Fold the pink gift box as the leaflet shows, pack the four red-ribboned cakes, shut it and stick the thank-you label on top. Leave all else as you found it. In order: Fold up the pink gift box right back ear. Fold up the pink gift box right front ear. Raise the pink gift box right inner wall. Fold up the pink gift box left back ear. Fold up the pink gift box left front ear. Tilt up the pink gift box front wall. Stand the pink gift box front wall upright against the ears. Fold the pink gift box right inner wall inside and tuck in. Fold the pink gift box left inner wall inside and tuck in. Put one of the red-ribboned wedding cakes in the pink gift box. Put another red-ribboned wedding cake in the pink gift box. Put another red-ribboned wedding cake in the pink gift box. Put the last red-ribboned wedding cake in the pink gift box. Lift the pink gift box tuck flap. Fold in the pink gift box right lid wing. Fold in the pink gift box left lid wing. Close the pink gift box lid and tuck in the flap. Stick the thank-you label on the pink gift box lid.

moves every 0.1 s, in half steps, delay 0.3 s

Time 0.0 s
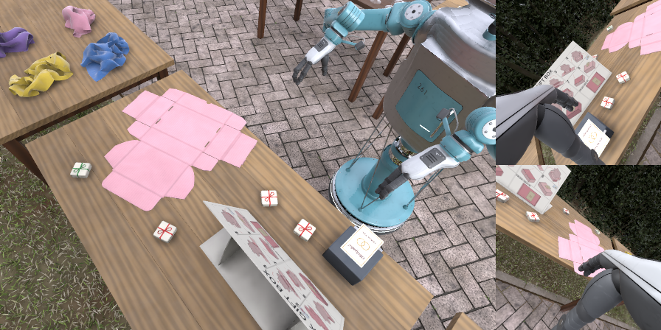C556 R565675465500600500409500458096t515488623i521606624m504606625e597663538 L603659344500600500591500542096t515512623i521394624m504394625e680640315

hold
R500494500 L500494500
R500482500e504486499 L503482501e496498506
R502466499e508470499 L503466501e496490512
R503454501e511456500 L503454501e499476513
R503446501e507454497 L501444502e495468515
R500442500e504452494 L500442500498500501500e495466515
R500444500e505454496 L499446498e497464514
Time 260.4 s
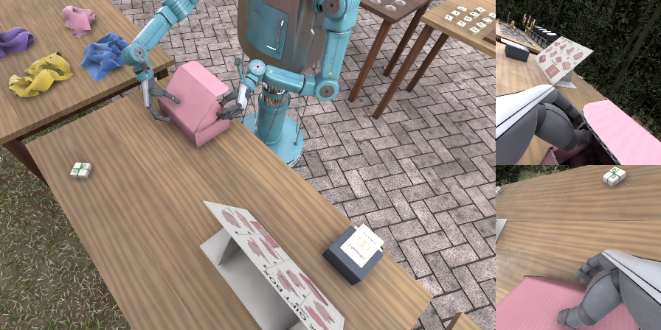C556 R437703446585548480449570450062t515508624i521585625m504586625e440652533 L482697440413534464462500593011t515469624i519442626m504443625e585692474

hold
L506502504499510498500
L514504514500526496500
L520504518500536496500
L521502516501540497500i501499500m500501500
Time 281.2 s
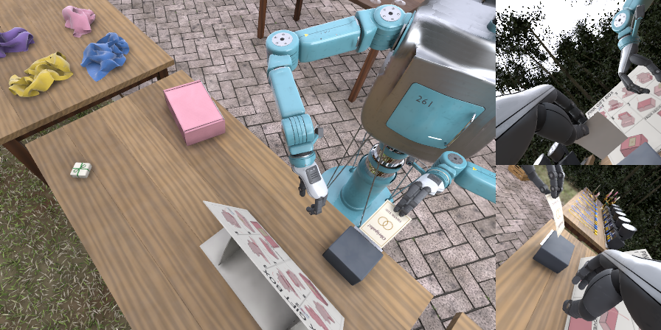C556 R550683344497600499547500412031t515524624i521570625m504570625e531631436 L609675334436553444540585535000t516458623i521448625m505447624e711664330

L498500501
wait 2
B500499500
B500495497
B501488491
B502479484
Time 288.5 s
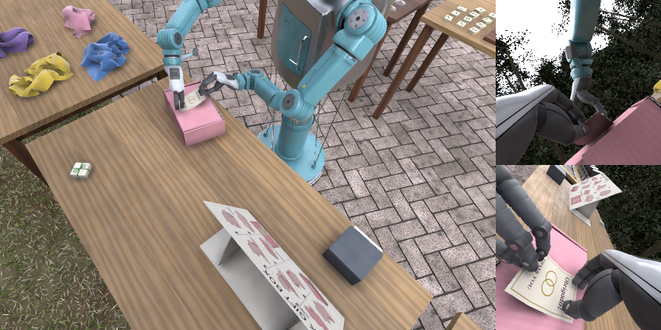C556 R444703457493600498515499401032t515523624i521568625m504570625e468644546 L465700467421547461542588521000t516459624i521447625m504446625e549678431

Lt500511500i500492500m500491500
Ri501504501 Lt500512501i500493501m500493501
Rt499501500 Lt499510501i500495501
Ri500505501
Rt499501500 Lt499503500m500499500
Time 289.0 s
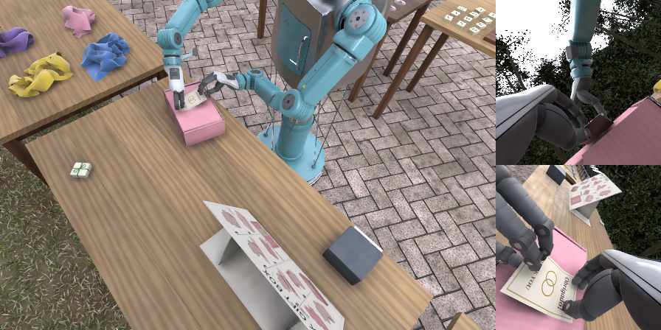C556 R444703457493600498515499401031t515523624i521568625m504570625e468644546 L465700467421547461542588521011t516466624i521440625m504440624e549678431

hold
Ri500505501 Lt499500500
Ri500506501 Lt499499500
Lt500498500
L508500503502504495500t500497500
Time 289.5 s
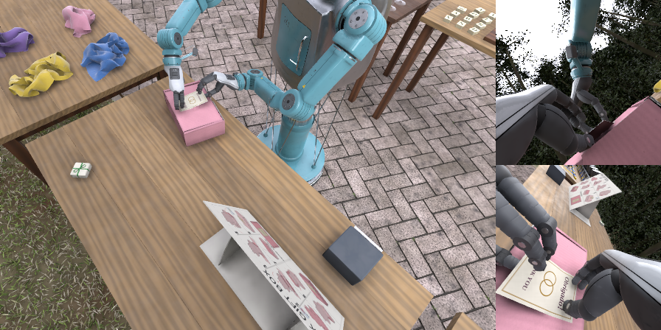C556 R444703457493600498515499401031t515524624i521569625m504570625e468644546 L464700467421547461542588521025t515476625i521436626m504435625e549678431

L524494512506512487500t500497499
Ri500506501 L540494521507520480500t500497499
R499512503 L549496526508524477500t500498499e520494456
L547510527508524477500e518492459
Ri500503500 L541526517508524476500
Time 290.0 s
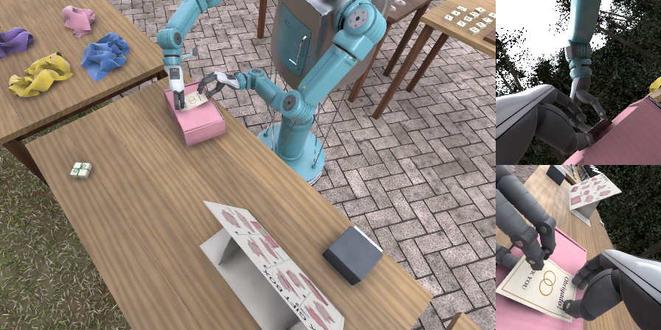C556 R444703457494600498515499401031t515524624i521569625m504570625e468644546 L466700468421550464546586521023t515473625i521436626m504435625e550678428

Ri500502500 L529542508507522478500t500500501
R499512503 L519552504505514485500
Rt499498500i500501500 L504554500502506493500
L492548497
R507512506t500498501i500500501 L492544495
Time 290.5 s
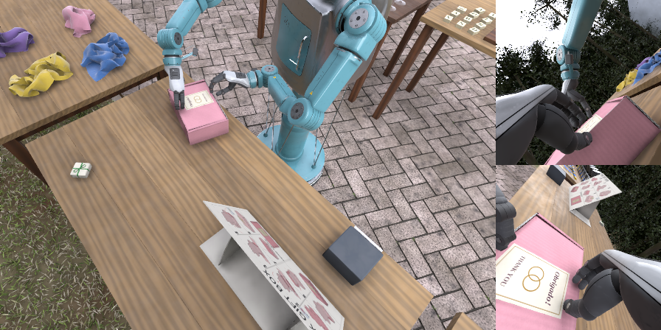C556 R444703457494600498515499401031t515525624i521572625m504570625e468644546 L477704474428567484566574514021t515471624i521436626m504435625e556677418

R522512513t500498501i500499500e494498524 Li500507499m500505500
R533512519i500498500 Li500508498m500509500e496498500
R538512522 L493534494i499510498m501511500
R550510524t502498500i502494499 Li499511497m501512500
R556510523i505490499 Li500511498m501512501
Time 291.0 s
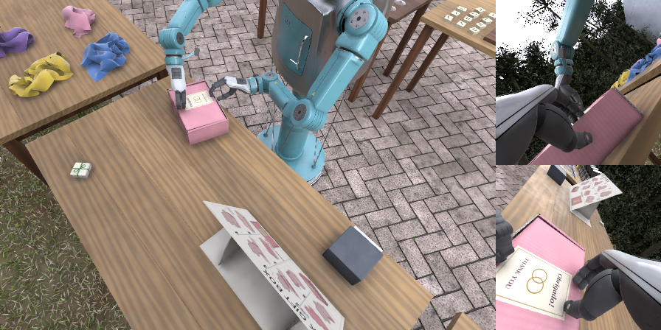C556 R446703458493600498515499401033t514524625i521573626m504570625e468643548 L477710474427566486565575513028t515471625i521429627m504428625e558678419

R561512524t502499500i506493499 Li500510498m500511502
R561512526i507494499 Lm500509503
R562512528i507492500
R566512528i509489501 Lm500504506
R492502497500500500500 L497502499500500500500i499501500m500500508
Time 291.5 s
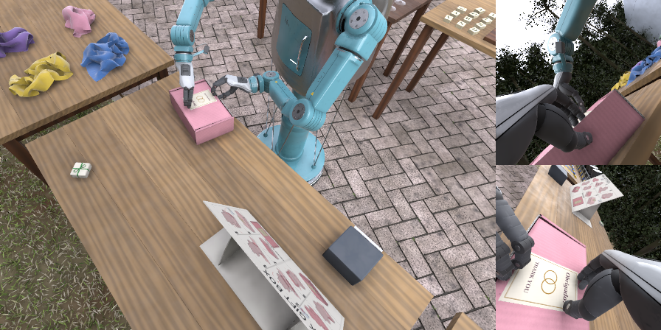C556 R453703462490600497512498401041t515524624i514588626m503571625e467643556 L478709475426566486564575512020t515471625i521437625m505437621e557678419

Rt500503499i510490503 Li500499500m499497509
Rt501508498i506489502m501498499 Li500498500m499495507
Rt501513497i502493501m500496499 Li500496501m499492505
Rm500497499 Li500496501m499491504
Rt500508498i503490501m500497499 Lm500490504
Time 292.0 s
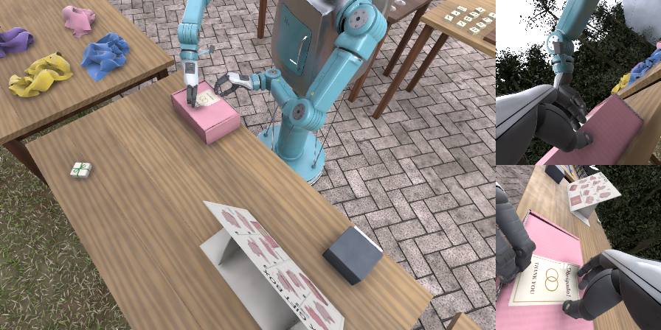C556 R454703464489599497507497400042t515524624i519591625m504570625e467643559 L479707477425565486564576511014t515471625i521440624m504444624e557678420

Lm500488503
Rt500504499i503490501 Lm500487503
Ri503490501 Lm500486503
Ri503490501 Lm500486504
Lm499486504
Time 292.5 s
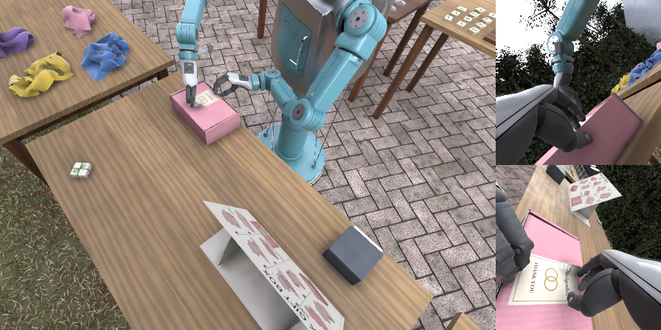C556 R454702464489599497509498400026t516538621i518591625m504566624e467643559 L479707477426565486564576512017t515471625i521436625m504442625e557678419

Lm499486505
Lm499485505
Lm499485505
Lm499484505
Lm499483505
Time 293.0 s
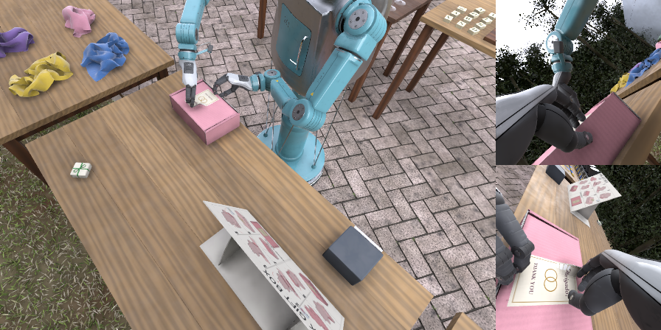C556 R454702464489599496509497400023t516540620i518590626m504566623e467643559 L479708477426566487565575512019t515471625i521435625m504439624e557678420

hold
Lm499483505
Lm499483505
Lm499482506
hold
Li501502500
Lm499482505
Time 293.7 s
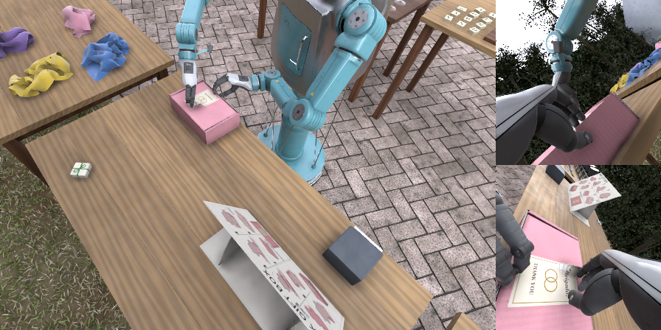C556 R454702464489599496508497400023t516540620i518590626m504566623e467643559 L479708477426566487565575512021t515471625i521434625m504437624e557678420

hold
Lm499482505
hold
Li499504499
Lm499481505
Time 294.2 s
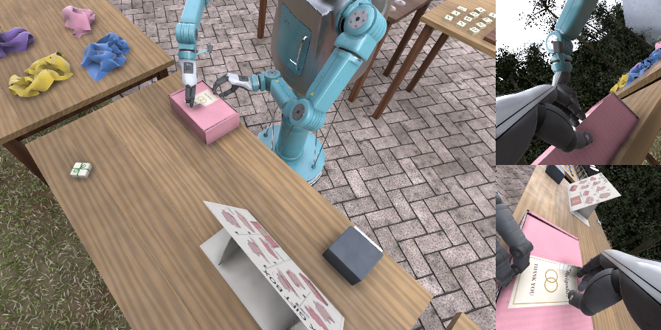C556 R454702464489599496508497400023t516540620i517591626m504566623e467643559 L479708477426566487565575512021t515471625i522434626m504436625e557678420

hold
hold
Li500504499
Lm498481505
Li500505499
Lm498480505
Li499505499
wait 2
Lm499480505
hold
Li500501499m501504498
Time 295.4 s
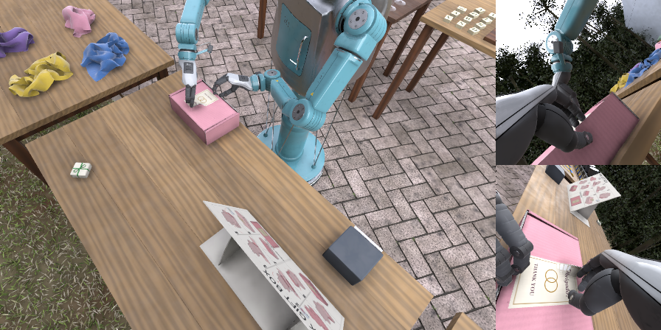C556 R454702464489599496508497400023t516540620i517591626m504566623e467643559 L479708477426566487565575512021t515471625i521435626m504436625e557678420

Lt499499499m501515496
Li501499500m501515496
hold
Lt499496499
Lt500493499i500502500m500502499
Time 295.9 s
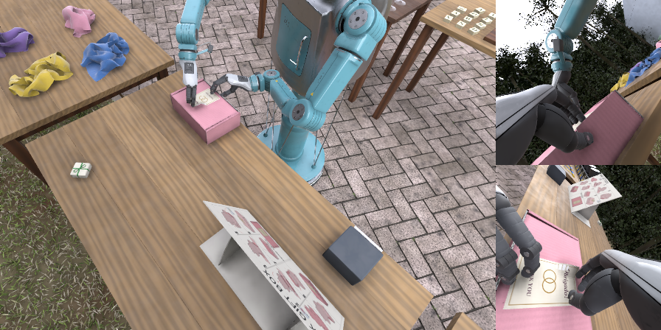C556 R454702464490599497509497400021t516540620i519587626m504566623e467643559 L479708476426566487565575512024t516472625i521438624m504429627e557678419

Lm500501499
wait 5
Lt499496499i500500499
Lt499497499i500499500m500499500
hold
Lt499496499i500501500
Lt499493499i500502500m500501500
hold
hold
hold
Lt499495499
Lt499497499i500500499
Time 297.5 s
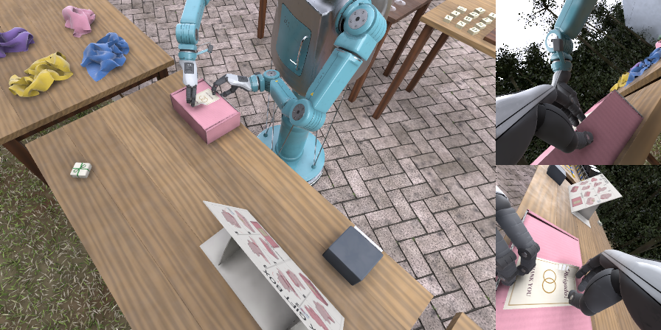C556 R454702464490599497509498400021t516540620i519587626m504566623e467643559 L479708476426566487565575512021t516471625i521437625m504434625e557678419

Lt499498499m500499500
Li500499500
Lt499497499
Lt499493499i499502500m500501500
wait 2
Lt499494498
hold
R503502501 L497498497t499495499
R499500498 L500494500
R497498497 L503492501t499495499
R496494495 L505488502t499497499i501500500
R493492494 L510484503t499502500i501497501m500501500
R494486490 L517478504
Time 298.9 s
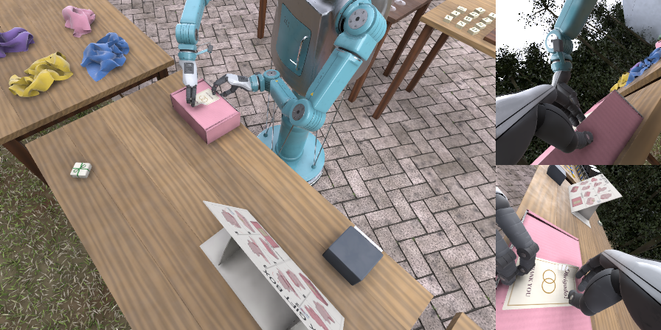C556 R454702463490599497510498400021t516540620i519586626m504566623e467643558 L479708476426566486565575512020t516471624i521437625m504434625e557678419

R495480487500498500500 L523470500
R499476487500494500500t500499500i500501500 L528468485e510490475
R503478486501488497500t500498501 L531470463e518482457
R508480486503476497500t500497501i500502500m500501501 L532474432500498500500e531472437
R511482485503468497500t500499500i500501500 L532478411e545464423
